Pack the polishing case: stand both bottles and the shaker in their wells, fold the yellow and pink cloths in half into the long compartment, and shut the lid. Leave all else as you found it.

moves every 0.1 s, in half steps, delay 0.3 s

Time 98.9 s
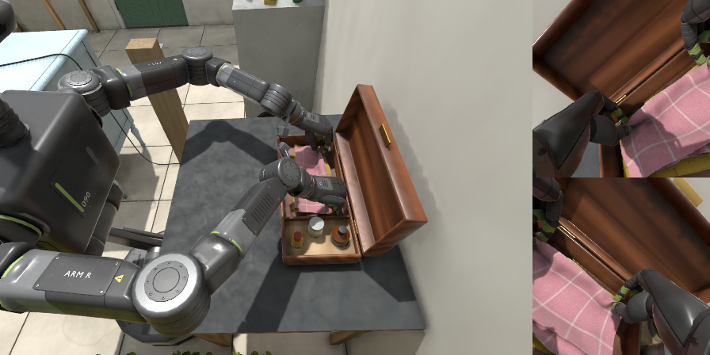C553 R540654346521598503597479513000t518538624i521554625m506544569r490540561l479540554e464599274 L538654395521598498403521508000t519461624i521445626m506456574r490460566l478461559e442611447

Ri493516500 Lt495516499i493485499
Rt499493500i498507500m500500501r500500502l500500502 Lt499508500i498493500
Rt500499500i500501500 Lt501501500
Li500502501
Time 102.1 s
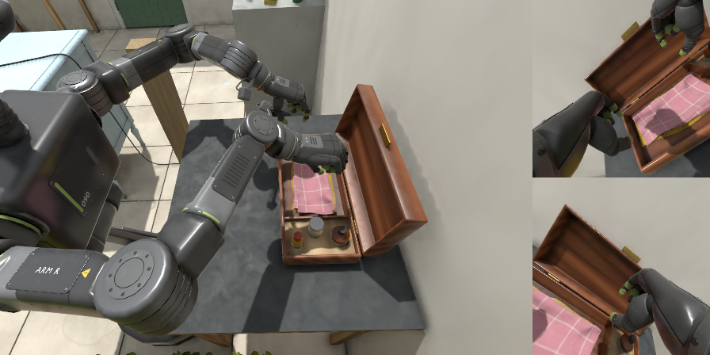C553 R536616352545589503589455508023t515520624i515573625m506543574r490540566l479539559e462581274 L511624398521598498402521507024t515481624i515426625m506456574r490460566l478461559e428599461

R554440523502506470500 L394460517
R574462515501504480500 L396466517502498504500
R590478506501502490500 L415468514
R588492499 L435476508
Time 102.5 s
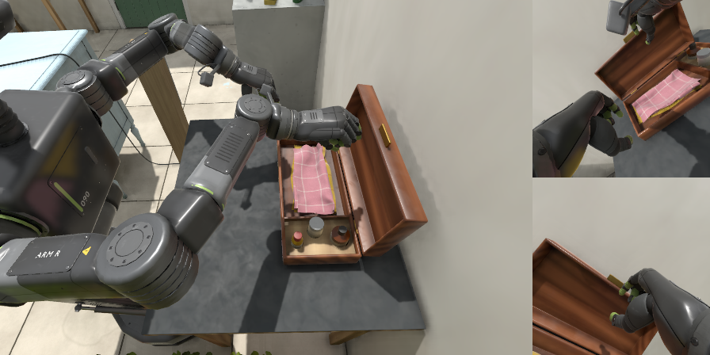C553 R544602357565576502576435502023t515520624i515573625m506543574r490540566l479539559e462579282 L490617402519598499402519507024t515481624i515426625m506456574r490460566l478461559e415595468

R562514495 L463486503
R527532496
R487528497
R460512495500500503500
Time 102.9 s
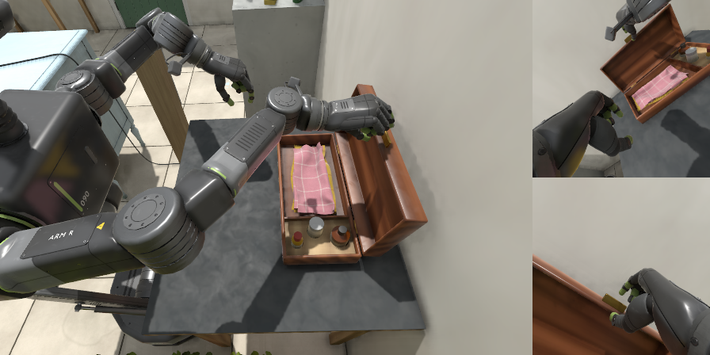C553 R561600358568574501574432502023t515520624i515573625m506543574r490540566l479539559e462582293 L477612404518598499402518506024t515481624i515426625m506456574r490460566l478461559e408594472

R440496496500500506500 L497496497
R433488498501500508500
R430486499501500508500i500497500
R432488497499500510500
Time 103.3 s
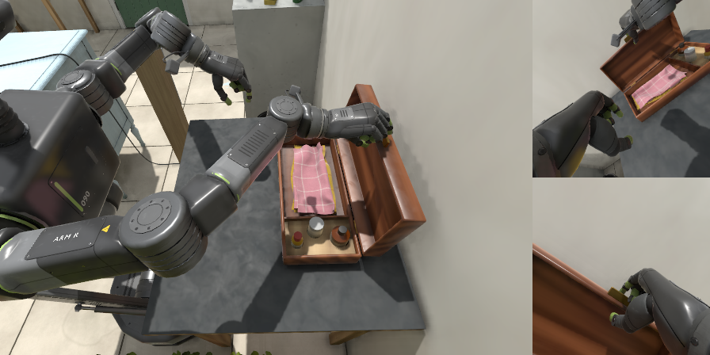C553 R556604358567575501575433502025t515520624i515575626m506543574r490540566l479539559e462582289 L477612404518598499402518506024t515481624i515426625m506456574r490460566l478461559e408593472

R432492497499500510500i500497500
R433498498501500508500
R433504498499500507500
R434508497
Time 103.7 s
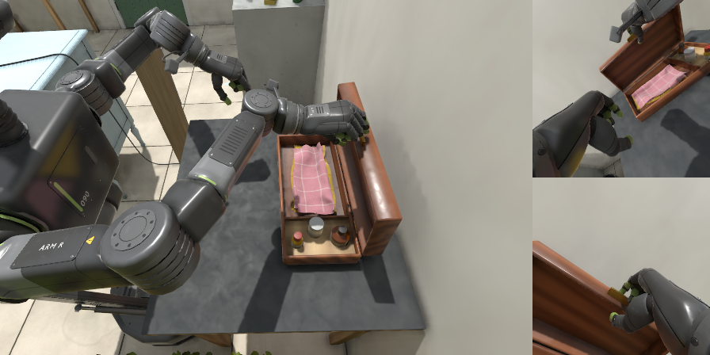C553 R542603358562578501578438502024t515520624i515574626m506543574r490540566l479539559e461578283 L477612404518598499402518506024t515481624i515426625m506456574r490460566l478461559e407593472

R437514497
R440520496501500498500
R449522498501500493500i500500499
R459520496501500490500
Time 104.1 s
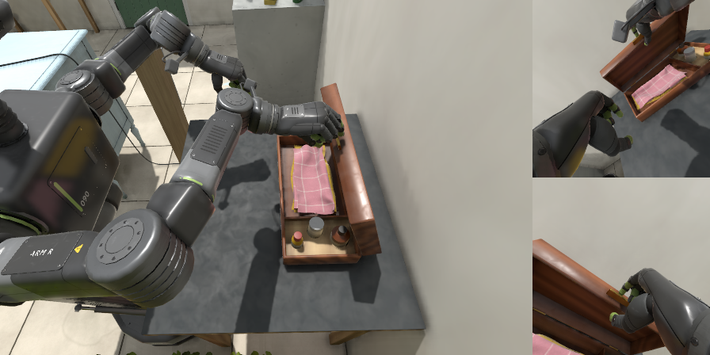C553 R529605358560580501580440502023t515520624i515573626m506543574r490540566l479539559e461576279 L477612404518598499402518506024t515481624i515426625m506456574r490460566l478461559e408594472

R474512499499500492500i500501500
R488504498
hold
Rt501502500
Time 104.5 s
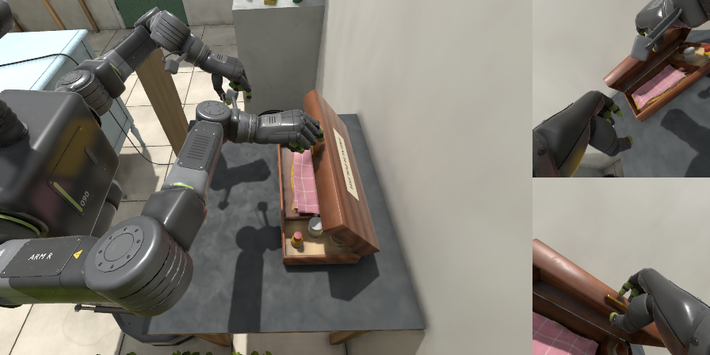C553 R521609357565576501576435502025t515519625i515573625m506543574r490540566l479539559e461577277 L477612404518598499402518506024t515481624i515426625m506456574r490460566l478461559e408594472

hold
Rt501503500
R497500497t501499500i500503500
R480520499501500496500t501492500i500508500e506520500
R461544496501500493500t501491499i500508500e507528501 Le499500502
R450566497499500492500t500493500e509536508
R449570498501500490500t499497500e506522518 L498494499500500500500
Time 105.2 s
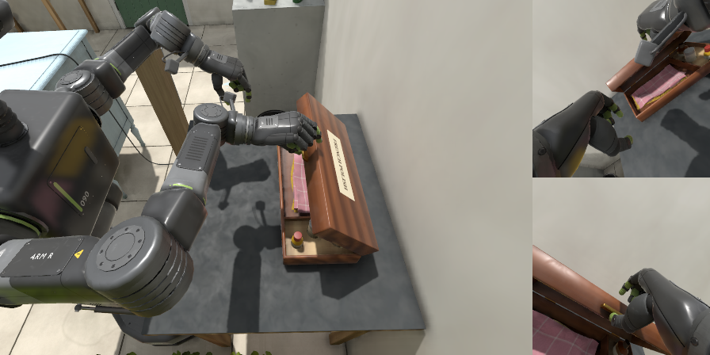C553 R521609357565576501576435502025t515519625i515575625m506543574r490540566l479539559e461578277 L477612404518598499402518506024t515481624i515426625m506456574r490460566l478461559e408594472

R453580500499500492500e505516528 L497498497
R463578497499500492500t499501500e504512532
R474570496500500494500t500503500e501502535
R483558496501500496500e500498534
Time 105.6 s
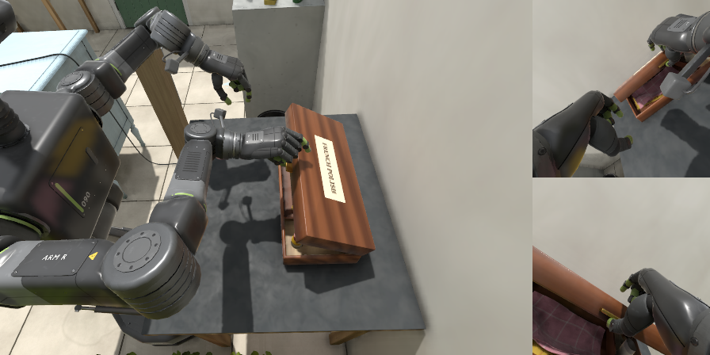C553 R511624357570572502572430502039t515508624i515582625m506543574r490540566l479539559e462583280 L477612404517598499402517506024t515481624i515426625m506456574r490460566l478461559e407593472

R490544497t500504500e498494533
R493538499t500505500e499500528
R496532499t499505500e500504521
R493528499e500506518
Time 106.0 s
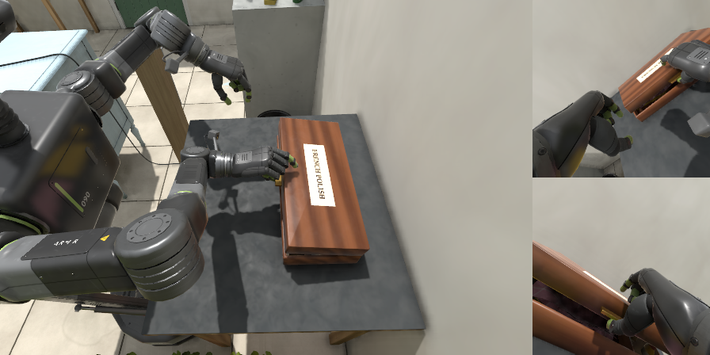C553 R507636357572569502569428502039t515508624i515582625m506543574r490540566l479539559e463583286 L477612404517598499402517506024t515481624i515426625m506456574r490460566l478461559e408593472

R477516496t500505500
R457500498t500505499
R436482498t500502500
R428462499t500499500
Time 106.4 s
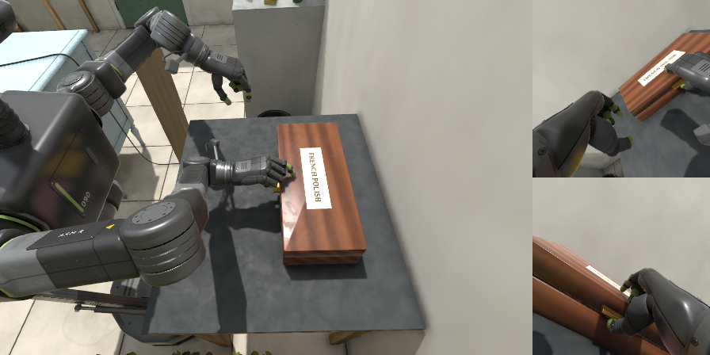C553 R505642357572569502569428502036t515512624i515582625m506543574r490540566l479539559e462584290 L477612404517598499402517506024t515481624i515426625m506456574r490460566l478461559e408593472

R422440496t500497500
R423428498
R433432498
R447446497
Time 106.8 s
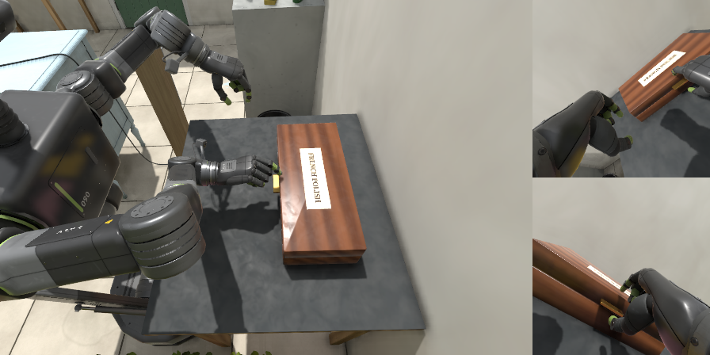C553 R494638357572569502569428502034t515513624i515582625m506543574r490540566l479539559e462580291 L477612404517598499402517506024t515481624i515426625m506456574r490460566l478461559e408593472

R471470497
R488488498
hold
hold
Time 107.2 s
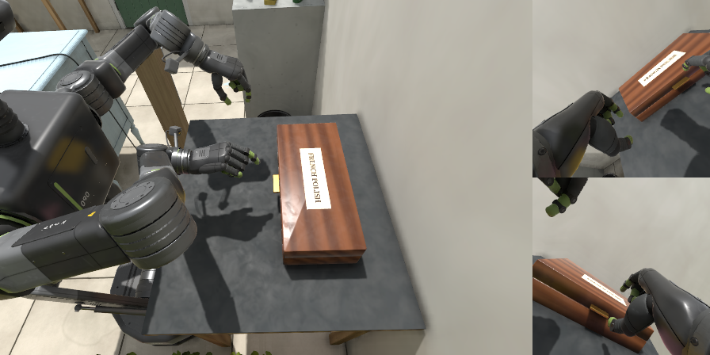C553 R482626356572569502569428502036t515511624i515582625m506543574r490540566l479539559e460574292 L477612404517598499402517506024t515481624i515426625m506456574r490460566l478461559e408593472

hold
hold
hold
hold
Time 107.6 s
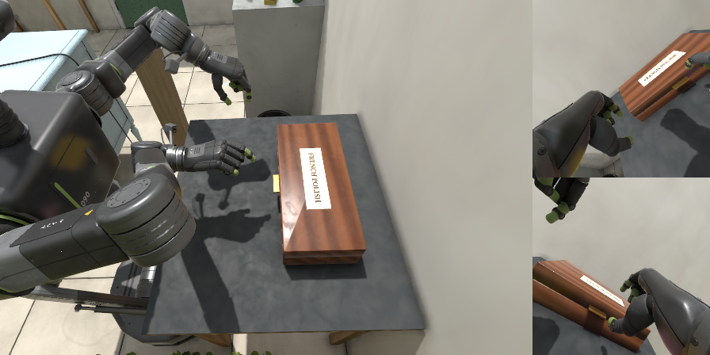C553 R482626356572569502569428502036t515511624i515582625m506543574r490540566l479539559e460574292 L477612404517598499402517506024t515481624i515426625m506456574r490460566l478461559e408593472

hold
hold
hold
hold
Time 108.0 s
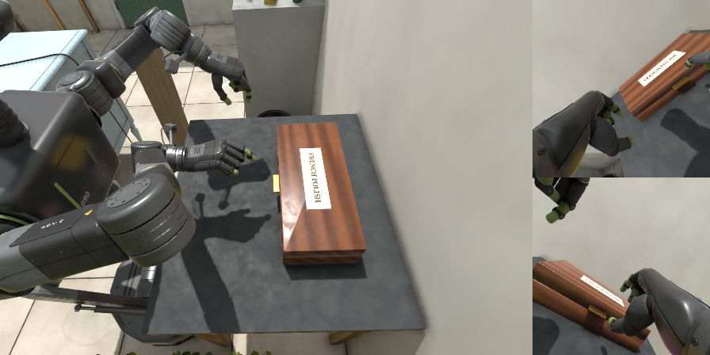C553 R482626356572569502569428502036t515511624i515582625m506543574r490540566l479539559e460574292 L477612404517598499402517506024t515481624i515426625m506456574r490460566l478461559e408593472

done
